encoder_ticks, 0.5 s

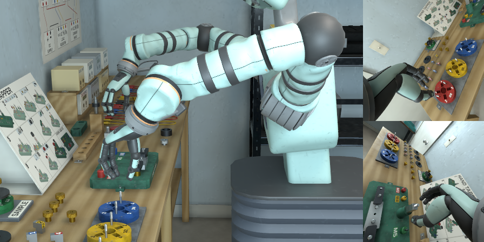R joints 86 74 -71 107 112 -60 20, 514 -169 189, 0 0 -100, 65 76 0, 40, tips 12 13 104, 20 66 105, 5 66 105. L joints 38 129 -47 114 148 -40 -17, 397 451 217, 0 0 -100, -94 34 0, 19, tips 13 -23 105, 20 -55 105, 5 -55 105. Torso joints 254. Base. Camera 197 1555 617, 7 -96 -26, -100 -7 -1
3028,2887,1243,3269,3324,1365,2275,40,12,13,104,20,66,105,5,66,105,2481,3518,1516,3348,3731,1598,1852,19,13,-23,105,20,-55,105,5,-55,105,254,0,0,2048

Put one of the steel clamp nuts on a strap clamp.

3021,2890,1246,3261,3333,1368,2258,40,13,13,104,20,66,105,5,66,105,2468,3518,1539,3353,3715,1598,1876,19,13,-23,105,20,-55,105,5,-56,105,254,17,-47,2050
